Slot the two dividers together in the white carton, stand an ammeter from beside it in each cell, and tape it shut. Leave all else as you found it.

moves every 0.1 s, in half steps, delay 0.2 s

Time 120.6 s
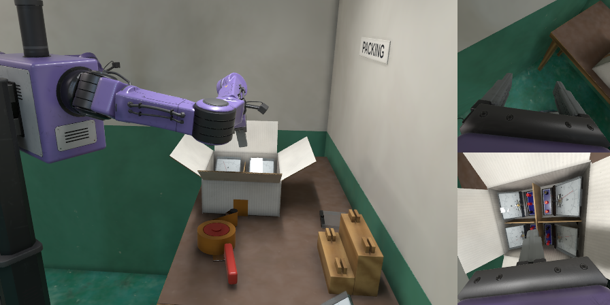C519 R516594552519592534507533406000e497549449 L395580641548579538562500422082e286535604

R484480499500460478500
R484480499500460478500
R484480499500460478500e493498481
R487480498501462477500
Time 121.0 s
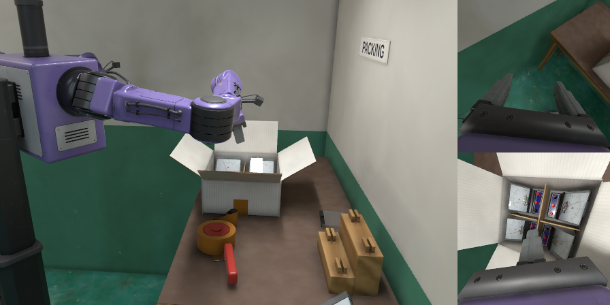C519 R514591551522589539534531411000e496547446 L395580641548579538562500422082e286535604

R486480500501462477500
R486480500499462476500
R484480499499462476500
R484480499498464474500
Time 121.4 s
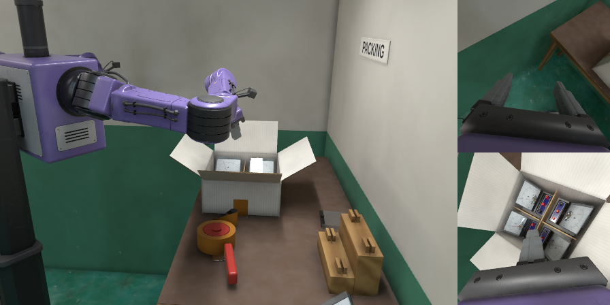C519 R511587551524586545559524423000e494546443 L395580641548579538562500422082e286535604

R484478499498464474500
R486478500499464473500
R487480498499464473500
R487482498498466474500
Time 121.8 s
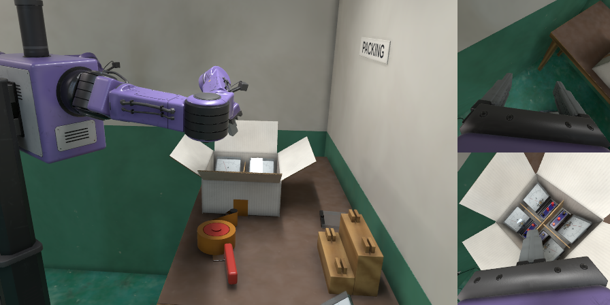C519 R508583551527582550578512438000e493544440 L395580641548579538562500422082e286535604

R491486499498476482500
hold
R499498502
hold
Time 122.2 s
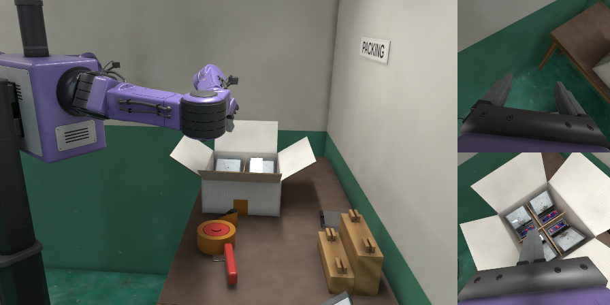C519 R506580551529579554589500454000e492543437 L395580641548579538562500422082e286535604

hold
B501500499
B508500493
B521500481
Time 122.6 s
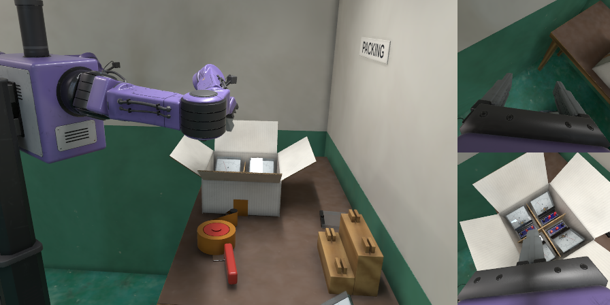C519 R506580551529579554589499454000e492543438 L395580641548579538562500422082e286535605

R503504502 L505502503 B536499467
L512506508 B548498456
R511508505 B556497450
B559497449
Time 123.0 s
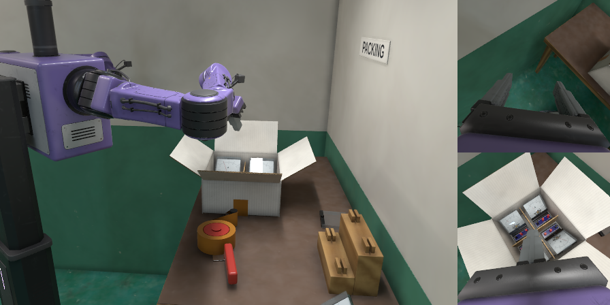C519 R519580549534579552584499446000e496542437 L416580648552578534555500417082e305535622

L502498497 B557498451
B551498456
B542498462
B529499474
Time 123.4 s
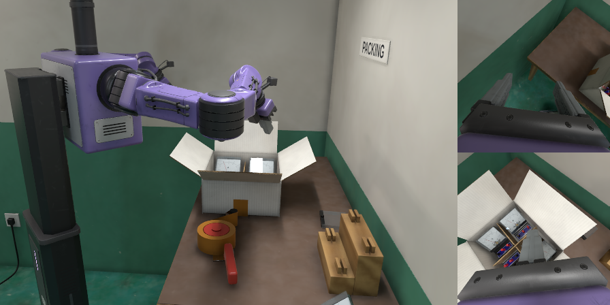C519 R543581544540579546576499435000e502542436 L457580658556579526542500409082e341535647

L494498498 B513500489
R491496499 L489496498
hold
hold
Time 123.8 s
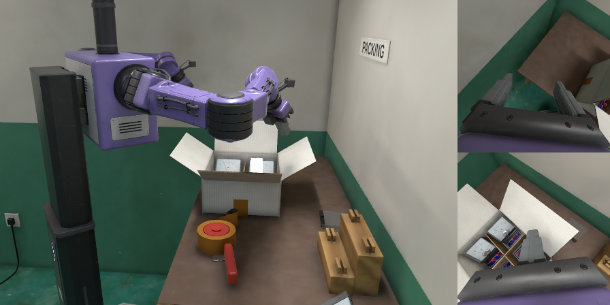C519 R551581541542579544572500431000e504542436 L470581659557579523538500407082e354535655

hold
R508504503
hold
hold
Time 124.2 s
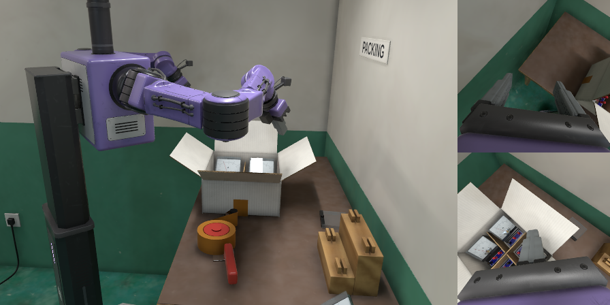C519 R550581541543579544572499431000e504543436 L469580659557579523538500407082e353535654

hold
hold
hold
hold
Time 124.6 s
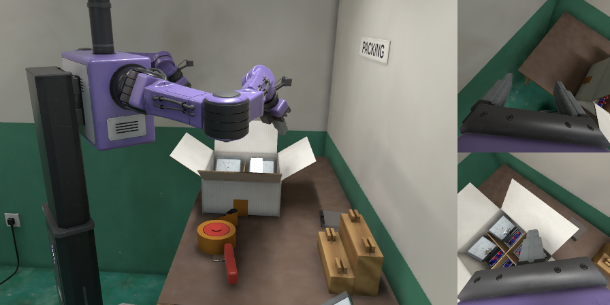C519 R549580541543579544572499431000e504543436 L468580659557579523538500407082e353535654

R492506461502486501500 L514500483498514503460
R483514421501470503500 L526500465498528506460
R476518392501460503500 L536500450498540506460
R473518386503458502500 L539500445498542506460
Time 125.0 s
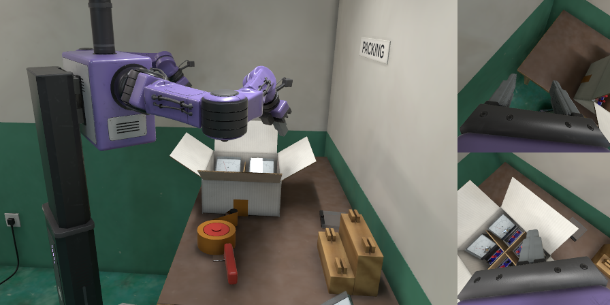C519 R548582536539579547577500437000e499539430 L471581657557580518531500405041e356534655

R470518386507458500500 L540500447497542505500
R466516388508458498500 L541502450496542502500
R461520390508458498500 L538502451497542501500
R457524392511458498500 L538502451497542498500
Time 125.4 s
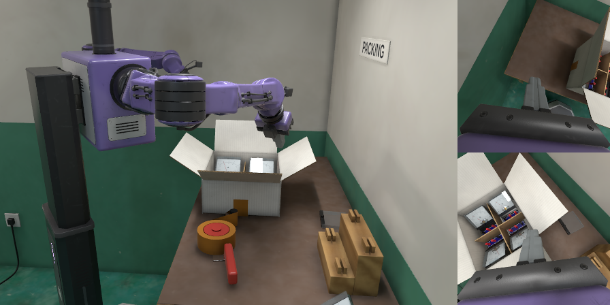C519 R543585515525578558591501459000e478530419 L478581647557582502505499400000e363531657

R456542396511462498500 L537500448497542498500
R460560406512466496500e438508488 L539498449496542495500
R465584423509472497500e464512493 L539500449497542493500
R471594442508478498500e486516496 L541500450496542492500
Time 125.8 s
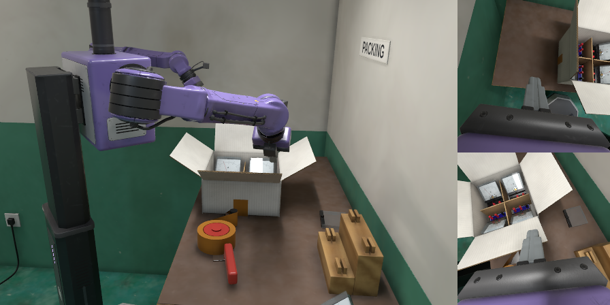C519 R536591497512573567598501481000e462529415 L485581638557581486479497402000e371528659

R482570466504486498500 L539500452495542489500
R491536484 L539500452496540488500
L538508451496540485500
L535520451496538485500
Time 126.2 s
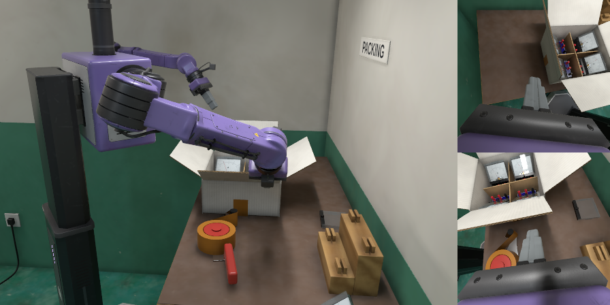C519 R532604489506570571600500491000e460532414 L492581629555578469455497411000e379529659

L528552461496530488500
L521580473497522491500
L510568485
L503536495
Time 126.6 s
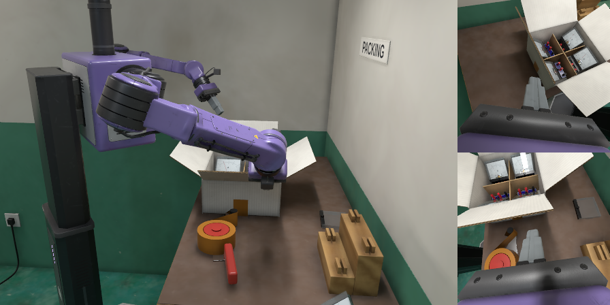C519 R532604489506571570600500491000e460532414 L497589621553573457438499422000e387534660

hold
hold
hold
R502518533
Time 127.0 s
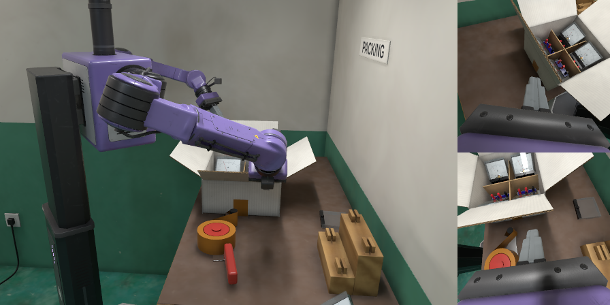C519 R532604489506571570600500491000e461532414 L498593621553572455436500423000e388536660

R504526565501500503500 L500500500
R506500578
R507460569499500502500 L501502496
R506434567496500499500e526486505 L498510470501500498500
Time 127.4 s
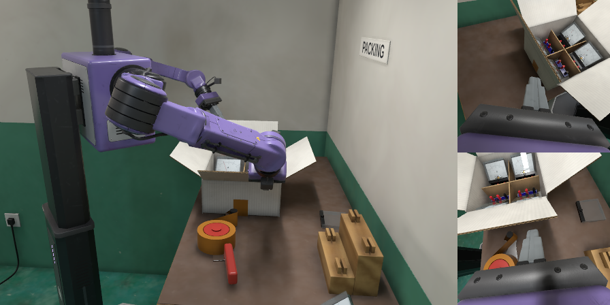C519 R532607498505571571600501492000e467534415 L498593621553572455436500423000e388536660

R503428572496502499500 L495514439501498498500e513494499
R502438583496502499500 L496500416502496501500
R501454592496504499500 L503484406503494502500
R497472602496504499500e568506524 L511478401503494502500
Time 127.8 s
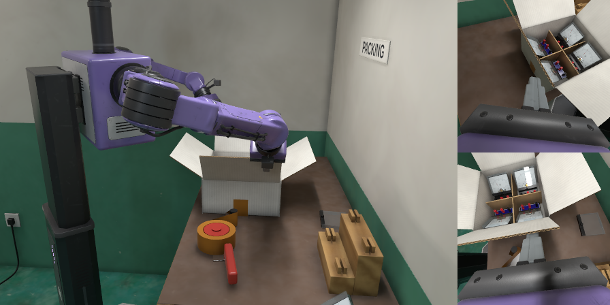C519 R533595510506573568600501491000e472533416 L497595612554572456437500422000e390534660

R498492604496506499500 L511490397502494504500
R496512603497506501500 L512508395501492503500
R496530600496506502500 L513526398501492503500
R495548590494504501500 L514546406501492503500e580506474
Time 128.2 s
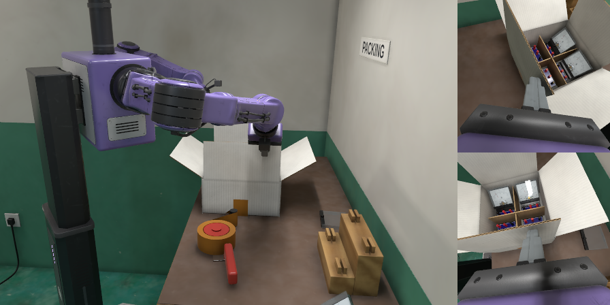C519 R533593529508575566599500488000e486535422 L499593594554574460440501420000e400528657

R494564580494504501500 L515560416502492504500
R491576564496506499500 L516570433501492503500
R488580550496506499500 L517570449501492503500
R489576531494504501500 L513566466
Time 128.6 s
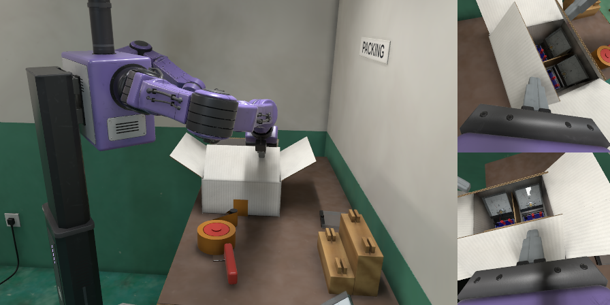C519 R532603544509577563599501485000e500542432 L501602579554576464444501417000e414530652

R491564518496504502500 L511556476502494501540
R494542506 L508538484500496500540
L507520483500496500540
L506506484500498500520
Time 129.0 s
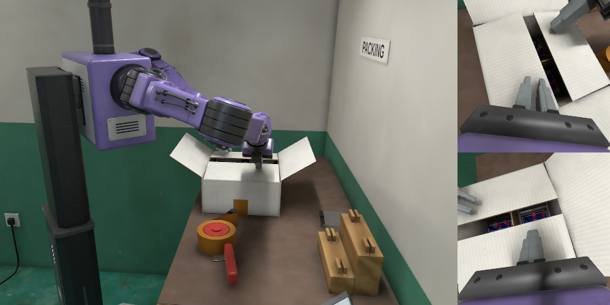C519 R530614548510578561599501483000e505547437 L504612573555576466446501416040e421537649

L505502482
R499504497 L499502476500498500500
L493504467500496500500
L488504461499496502500
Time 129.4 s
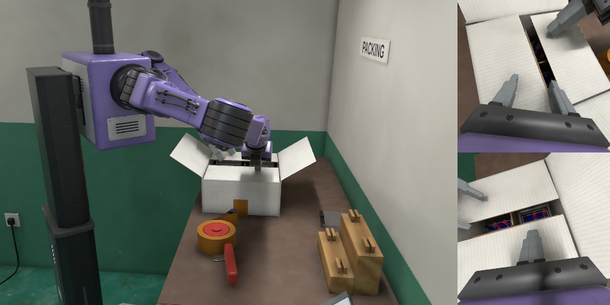C519 R530614548510578561598500483000e505547437 L504613570555576467447501415061e424538647

L487504458499496502500
L487506462
L487508469500498500500
hold
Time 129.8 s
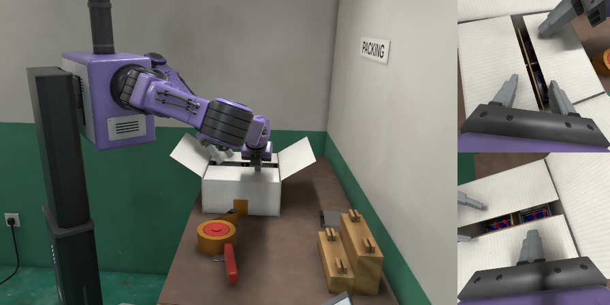C519 R530614548510578561598501483000e505547437 L502614563556577468450501414061e427541645

L496504492
hold
hold
hold
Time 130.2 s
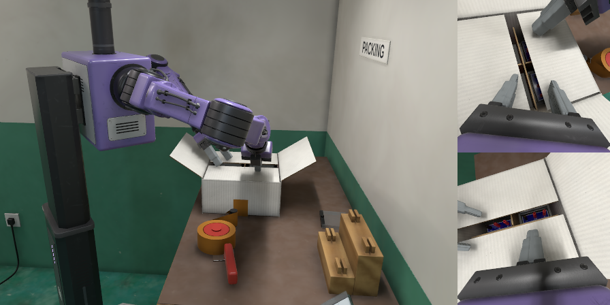C519 R530614548510578561598501483000e505547437 L501614561556576469450501413061e428542644

R502458497
R506414494
R527388482501502498500
R551396467504502498500
R577416453508504498500
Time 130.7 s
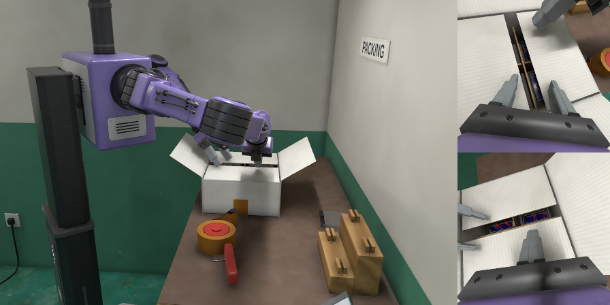C519 R531605548510578561598501482000e503543434 L501614561556576468450501413060e428542644

R595434443510504499500
R603442439510504499500
R604446437509506497500
R603448436509506497500
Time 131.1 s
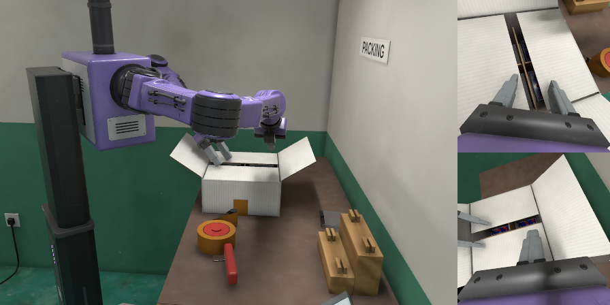C519 R545590539513575564598500480000e498540430 L501614561556576468450501413060e428542644

R604454435509506497500
R607472434511506498500
R604498437511504498500
R584544450508504498500
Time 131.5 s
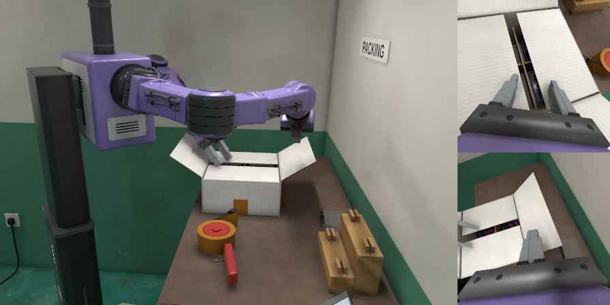C519 R563581528516571568597500477000e497539429 L501614561556576468450501413060e428542644

R559586465506504499500
R533616479
R518628488501502498500
R507632493
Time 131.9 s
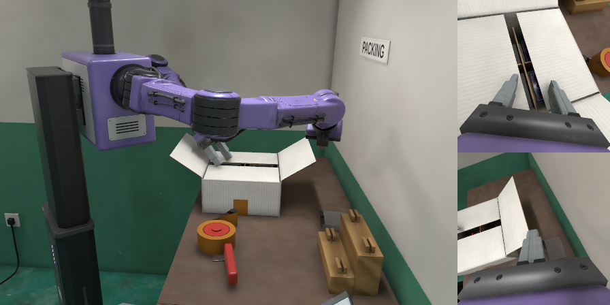C519 R577590519518567572597501475000e501541432 L501614561556576468450501413060e428542644

R505626496e519534522 Le498502499
R502588497
hold
R500508500
